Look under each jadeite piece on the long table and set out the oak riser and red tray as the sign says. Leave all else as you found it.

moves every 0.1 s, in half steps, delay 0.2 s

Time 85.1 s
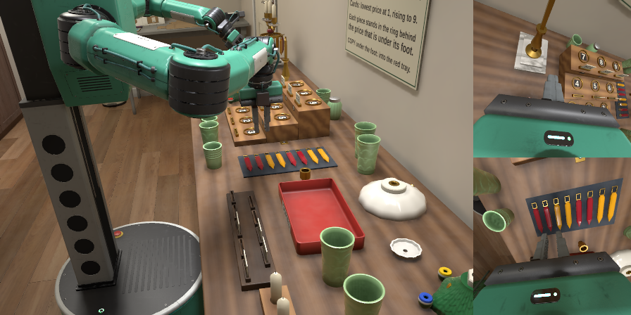C527 R514608499500600500599500513018e482545411 L515592651569571485506473404000e399538707

R494500387
R494500387
R492500385
R494498387
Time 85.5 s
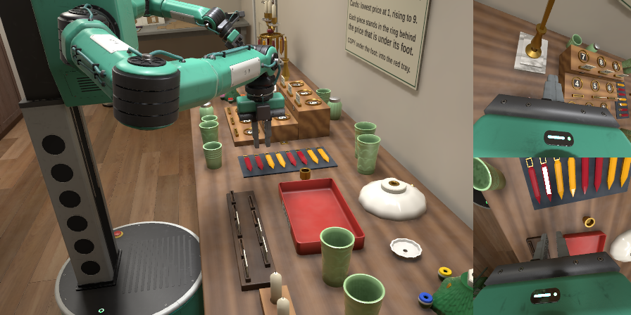C527 R513609475500600500599500513018e463543397 L515592651569571485506473404000e399538707

R494498387
R494500387
R492500385
R492498388
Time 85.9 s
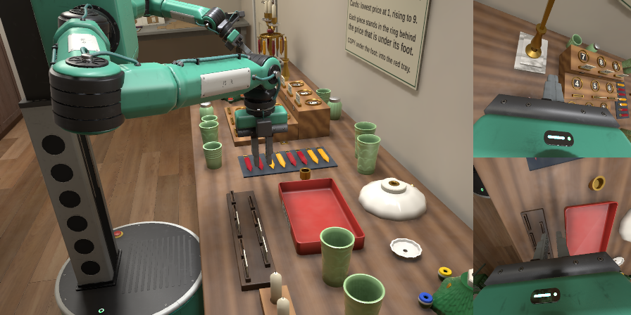C527 R512609452500600500599500513018e445540388 L515592651569571485506473404000e400538707

R494498387
R494500387
R494500387500502497500
R492504391
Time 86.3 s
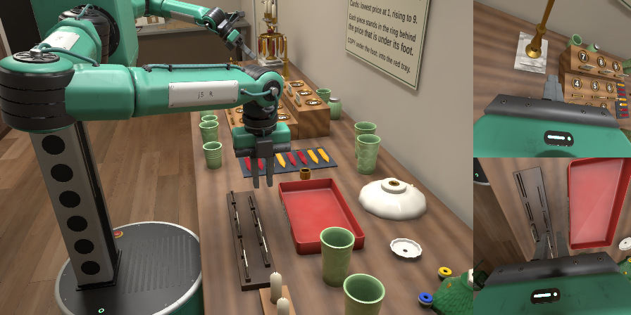C527 R511609428499600500599501513018e430536384 L515592651569571485506473404000e400538707

R494522410e477500497
R495542434
R498554462
R498552484
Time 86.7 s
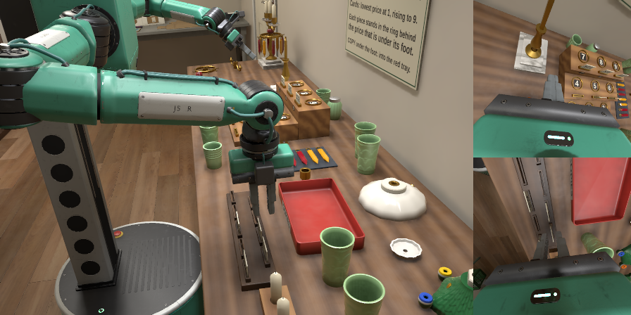C527 R510611406500600501599500512018e421534383 L515592651569571485506473404000e400538707

R499534499
hold
hold
hold
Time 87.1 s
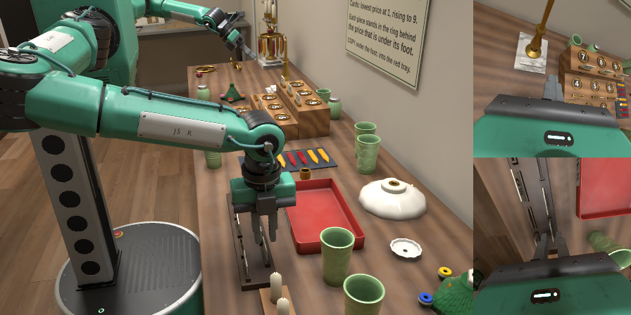C527 R510621401500600501599500512018e423535384 L516592651569571485506473404000e400539707

hold
hold
R497498503
R499498504
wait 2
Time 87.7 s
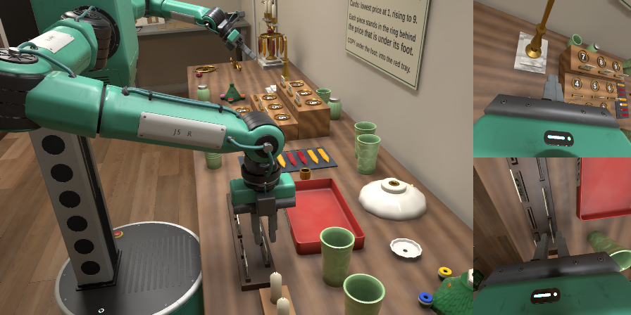C527 R509621401500600501599500512018e423535384 L515592651569571485506473404000e400539707

hold
R499514501
R500530503
R501538501
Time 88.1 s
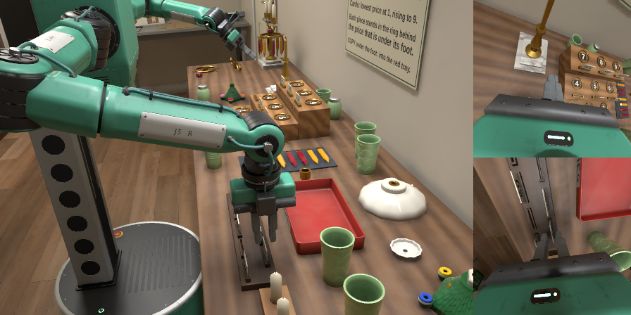C527 R510622401500600501599499512018e423535384 L515592651569571485506473404000e400539707

R500534500
R497520500497500500500
hold
R499498501
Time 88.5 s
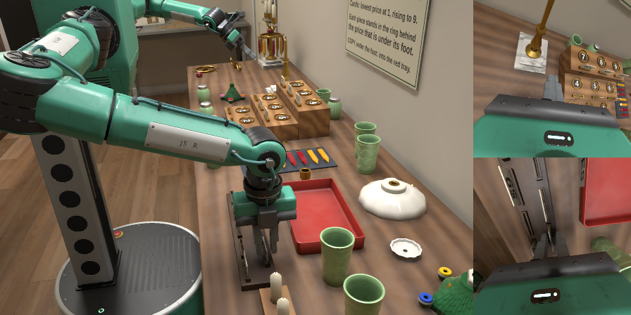C527 R510629401500600500599500512018e426536384 L516592651569571485506473404000e400539707

R500498500500500500482
hold
hold
R497498500
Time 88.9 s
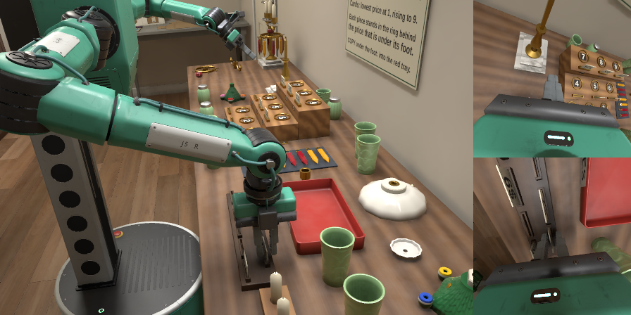C527 R510630401500600499599500512006e426536384 L515592651569571485506473404000e400539707

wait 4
R497498500
hold
hold
R497498500
hold
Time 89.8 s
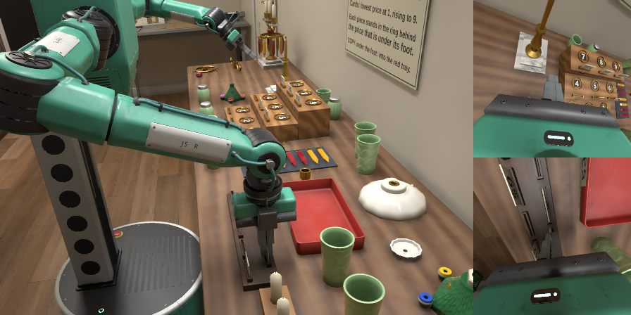C527 R510630401500600500599500512001e426536384 L515592651569571485506473404000e400539707

R497496500
R497488500
R499476501
R499456501
R497440503
R497428509
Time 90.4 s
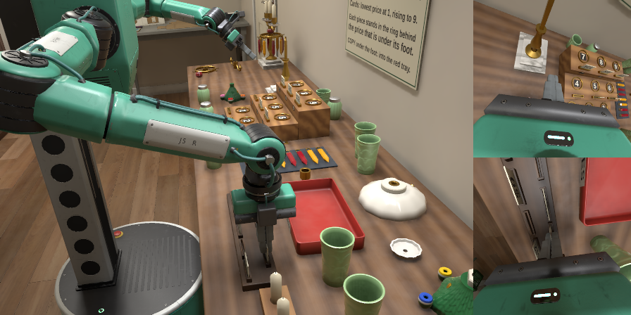C527 R510626401500600500599500512001e425536384 L515592651569571485506473404000e400539707

R499426521
R499432541503500500500
R500442562
R501460585503500500500
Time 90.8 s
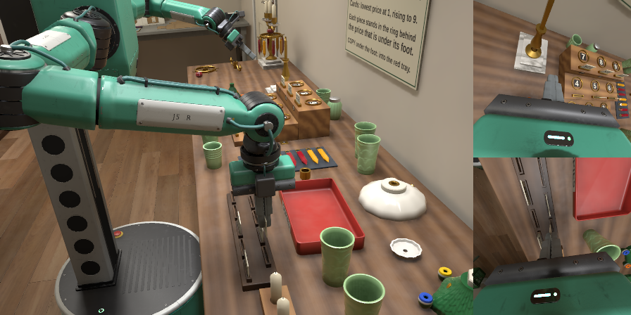C527 R510612404500600500599500512001e422534383 L515592651569571485506473404000e400539707

R502476603
R502490615503500500500
R501496616504500501500
R499500615
